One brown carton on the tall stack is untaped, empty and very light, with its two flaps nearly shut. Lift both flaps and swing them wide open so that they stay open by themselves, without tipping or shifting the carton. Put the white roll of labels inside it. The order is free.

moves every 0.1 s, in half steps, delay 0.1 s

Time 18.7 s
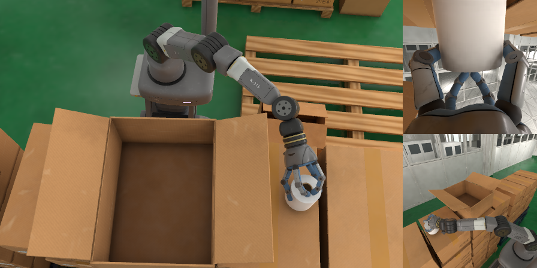C566 R567748320525533409574433496053t500444623i559500623m500511616r489500616e505736420

R501474516t501517500i469507498
R500488507t501517500i469508498
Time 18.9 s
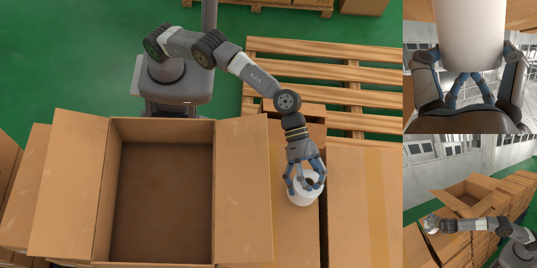C566 R568745323524532409574433496053t500444623i560500623m500511616r489500616e505735422

Rt501516500i469508498
Rt501516500i469508498
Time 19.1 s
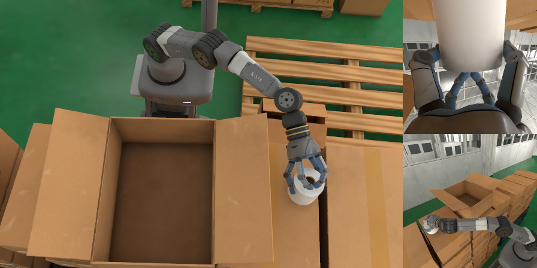C566 R568744323524532409574433496053t500444623i559500623m500511616r489500616e505735422

Rt501516500i469509498
Rt501516500i469509498
R497496507t501516501i469509498
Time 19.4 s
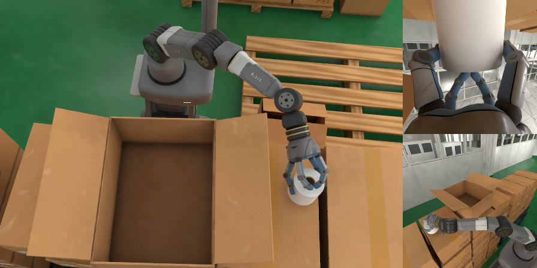C566 R568744323524532409574433496053t500444623i559500623m500511616r489500616e505735422

R497496507t501516501i469509498
Rt501515501i469510498
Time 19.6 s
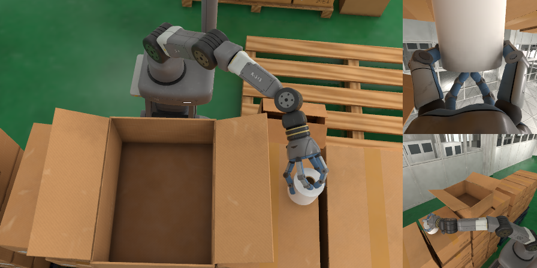C566 R568744323524532409574433496054t500444623i559500623m500511616r489500616e505735422

Rt501515501i469510498
Rt501515501i469510498
Rt501515501i469510498
R496480509499500498500t501515501i470510498
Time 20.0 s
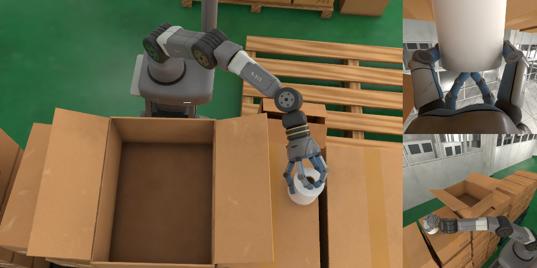C566 R568744323524532409574433496054t500443623i559500623m500511616r489500616e505735422

R494454518496498498500t502515501i470510498
R493428528493498497500t502515501i470511498
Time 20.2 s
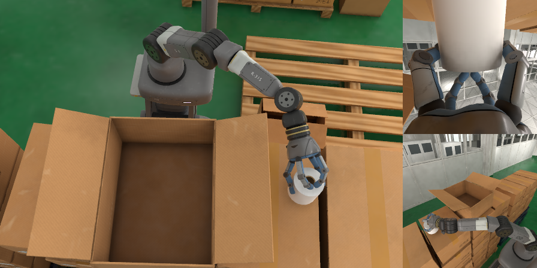C566 R568743323524532408574433496054t500443623i559500623m500511616r489500616e505734422

R490410534491498496500t502515501i470511498
R486398534491496496500t502515501i470511498
